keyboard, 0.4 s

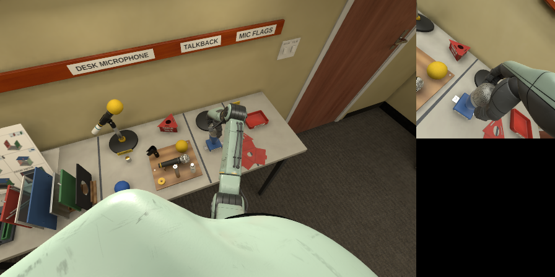R 34 767 587, 0 100 0, -41 0 91, 65, tips 20 14 149, 31 97 150, 8 98 150, -13 48 79. Base. Head 46 55. Camera 915, 0 82 57, 100 0 0

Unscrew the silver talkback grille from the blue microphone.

> d1 e29
